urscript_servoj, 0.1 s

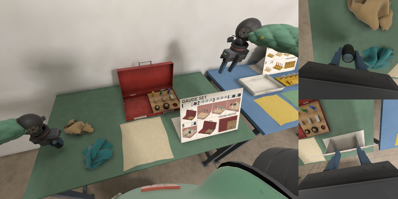R joints 118 88 -118 117 -90 89 -151, 587 -572 382, 0 -1 -100, 0 -100 1, 51. L joints 78 76 -110 126 67 -66 55, 520 407 119, 0 0 -100, 0 -100 0, 37. Torso joints 889. Base. Head -14 49. Camera 134 -20 796, 64 -16 -75, -25 -97 0
servoj([2.0592, 1.5308, -2.0637, 2.0449, -1.5634, 1.5585, -2.6339]) # right
rq_move(138) # right
servoj([1.3562, 1.3269, -1.9198, 2.1971, 1.1740, -1.1590, 0.9620]) # left
rq_move(170) # left
set_torso([0.889])
set_base([0.000, 0.000, 0.0000])
set_head([-0.2490, 0.8491])

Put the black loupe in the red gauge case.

servoj([2.0598, 1.5327, -2.0631, 2.0464, -1.5638, 1.5592, -2.6338]) # right
servoj([1.3401, 1.2392, -1.8933, 2.2017, 1.1659, -1.1880, 1.0524]) # left
rq_move(179) # left
set_base([0.000, 0.000, 0.0001])
